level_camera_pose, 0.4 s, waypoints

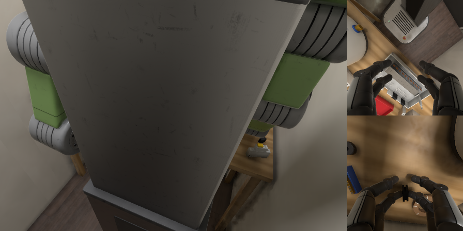R 357 624 736, -4 100 5, -100 -4 7, 25, tips 19 -21 146, 18 20 147, -18 12 145, -18 -12 145. L -87 524 574, 0 100 0, -91 0 -42, 58, tips 18 37 146, 18 -37 147, -18 -37 146, -18 37 147. Base. Camera 1442, 6 68 73, 100 -8 0
R589656434496600505400496507025t500500500i500500500m500500500r500500500 L478631394500600500409500458058t500500500i500500500m500500500r500500500 B500500500

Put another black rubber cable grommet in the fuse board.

R584651406505600503403506476026m500484492r500518491 L478631393500600500409500458058
